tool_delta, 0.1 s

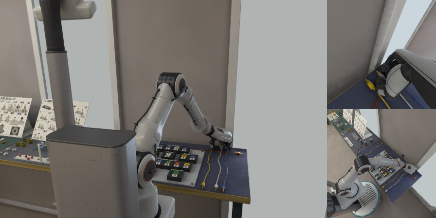R 346 621 1359, 11 93 35, 98 -17 13, 11, tips 24 43 155, 25 90 157, 9 62 106, -14 57 94, -30 56 85. Base. Camera 1477, -1 26 97, 100 2 0

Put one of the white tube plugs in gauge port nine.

R500500502500500500500t500501500i500499500m500500500r499500500l500500500 B500500500
